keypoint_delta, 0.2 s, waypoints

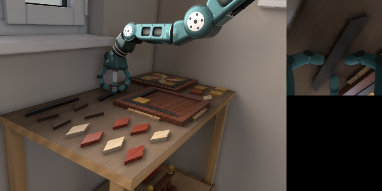R -90 296 945, 0 100 1, 92 1 -40, 44, tips 0 -30 137, 26 15 136, -26 15 136. Base. Camera 308, 3 30 95, 100 -8 0

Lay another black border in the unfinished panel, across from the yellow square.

R500508500496500502504500498t500499501i500500500m499500500 B500500500
